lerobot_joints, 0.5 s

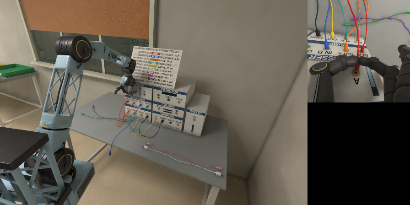R joints 4 26 -10 88 16 58 -103, 796 -109 253, 20 11 -97, 11 98 14, 0, tips 0 -13 159, 30 102 173, 0 8 161, -30 102 173. Torso joints 395. Base. Camera -340 -492 774, 88 13 -45, 16 -99 4
{"j1.pos": 4.5, "j2.pos": 26.1, "j3.pos": -10.1, "j4.pos": 87.7, "j5.pos": 16.0, "j6.pos": 57.6, "j7.pos": -103.3, "grip.pos": 0, "thumb_x.pos": 0.0, "thumb_y.pos": -13.5, "thumb_z.pos": 158.5, "index_x.pos": 30.3, "index_y.pos": 102.2, "index_z.pos": 172.7, "middle_x.pos": 0.0, "middle_y.pos": 7.7, "middle_z.pos": 160.5, "ring_x.pos": -30.3, "ring_y.pos": 101.9, "ring_z.pos": 172.8, "t1.pos": 394.9, "forward.pos": 0.0, "left.pos": 0.0, "turn_left.pos": 0.0}

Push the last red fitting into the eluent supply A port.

{"j1.pos": 4.4, "j2.pos": 26.4, "j3.pos": -10.0, "j4.pos": 86.6, "j5.pos": 15.9, "j6.pos": 58.0, "j7.pos": -103.1, "grip.pos": 0, "thumb_x.pos": 0.0, "thumb_y.pos": -2.6, "thumb_z.pos": 151.8, "index_x.pos": 30.3, "index_y.pos": 105.5, "index_z.pos": 170.5, "middle_x.pos": 0.0, "middle_y.pos": -8.6, "middle_z.pos": 150.5, "ring_x.pos": -30.3, "ring_y.pos": 104.7, "ring_z.pos": 170.9, "t1.pos": 395.0, "forward.pos": 0.3, "left.pos": 0.0, "turn_left.pos": 0.0}
